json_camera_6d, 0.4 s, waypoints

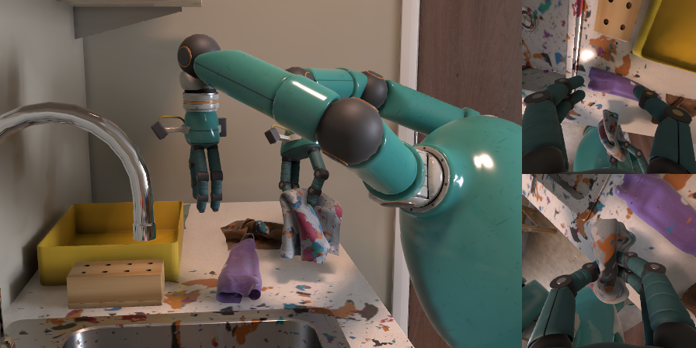R 84 49 1195, 7 95 -29, -67 26 70, 6, tips 0 -13 145, 12 10 146, -12 11 146. L -99 38 1097, 0 98 19, -29 -18 94, 70, tips 0 44 146, 12 -43 147, -12 -43 147. Base. Camera 412, -1 -98 -18
{"right": {"position": [0.084, 0.049, 1.195], "rotation": [-0.742, -0.147, -0.654, -0.667, 0.263, 0.697], "gripper": 0.006, "thumb": [0.000, -0.013, 0.145], "index": [0.012, 0.010, 0.146], "middle": [-0.012, 0.011, 0.146]}, "left": {"position": [-0.099, 0.038, 1.097], "rotation": [-0.956, 0.059, -0.287, -0.293, -0.180, 0.939], "gripper": 0.070, "thumb": [0.000, 0.044, 0.146], "index": [0.012, -0.043, 0.147], "middle": [-0.012, -0.043, 0.147]}, "base": [0.000, 0.000, 0.000]}

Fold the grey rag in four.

{"right": {"position": [0.086, 0.056, 1.185], "rotation": [-0.881, -0.096, -0.462, -0.466, 0.332, 0.820], "gripper": 0.000, "thumb": [0.000, -0.004, 0.142], "index": [0.012, 0.004, 0.144], "middle": [-0.012, 0.005, 0.143]}, "left": {"position": [-0.099, 0.038, 1.097], "rotation": [-0.956, 0.059, -0.287, -0.293, -0.180, 0.939], "gripper": 0.070, "thumb": [0.000, 0.044, 0.146], "index": [0.012, -0.043, 0.147], "middle": [-0.012, -0.043, 0.147]}, "base": [0.000, 0.000, 0.000]}
